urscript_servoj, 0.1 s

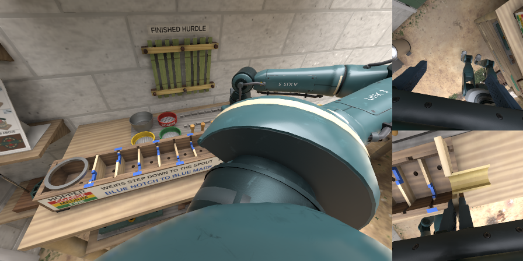R joints 75 132 -85 132 -88 80 43, 154 -494 169, -2 -1 -100, -68 -74 3, 7. L joints 154 58 -115 100 -53 114 -138, 347 316 466, 0 0 -100, 0 -100 0, 110. Torso joints 449. Base. Head -59 42. Camera 73 -72 543, 38 -64 -67, -86 -51 0
servoj([1.3123, 2.3027, -1.4881, 2.3079, -1.5308, 1.3969, 0.7519]) # right
rq_move(239) # right
servoj([2.6820, 1.0187, -2.0134, 1.7419, -0.9310, 1.9948, -2.4059]) # left
rq_move(0) # left
set_torso([0.449])
set_base([0.000, 0.000, 0.0000])
set_head([-1.0309, 0.7328])

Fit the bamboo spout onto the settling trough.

servoj([1.3157, 2.2976, -1.5261, 2.3157, -1.5573, 1.3649, 0.7610]) # right
rq_move(255) # right
servoj([2.6834, 1.0148, -2.0119, 1.7339, -0.9287, 1.9991, -2.4083]) # left
set_torso([0.446])
set_base([0.000, 0.000, 0.0001])
